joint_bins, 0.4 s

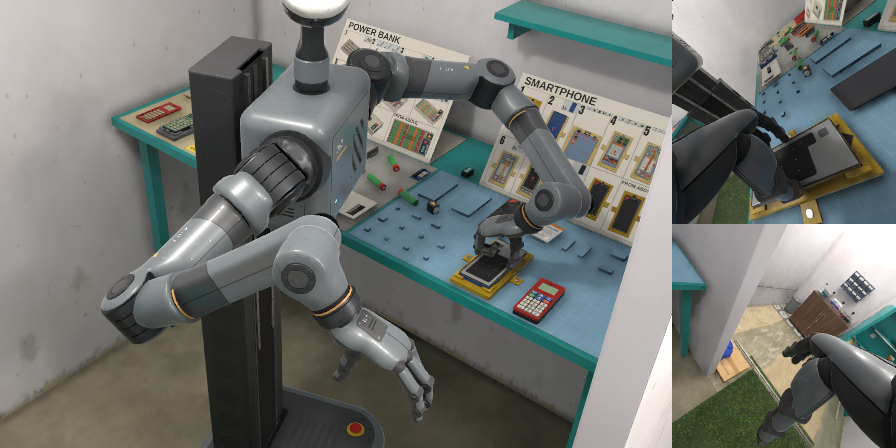R joints -36 55 63 136 82 -88 8, 353 -494 255, 0 0 -100, 100 0 0, 96, tips 17 -13 122, 29 106 123, 6 107 125, -18 107 121. L joints 71 52 -86 87 -72 99 35, 431 150 38, -1 0 -100, 98 -21 -1, 39, tips 16 -8 124, 27 -84 125, 6 -44 75, -13 -40 67. Torso joints 669. Base. Camera 520 -1208 1026, -26 78 -57, 94 33 2

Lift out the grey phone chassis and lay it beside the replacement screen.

128 129 127 128 128 128 128 255 128 128 128 128 128 128 128 128 128 128 128 128 128 127 128 126 128 128 127 56 128 123 128 128 131 128 128 128 128 128 128 128 128 128 128 128
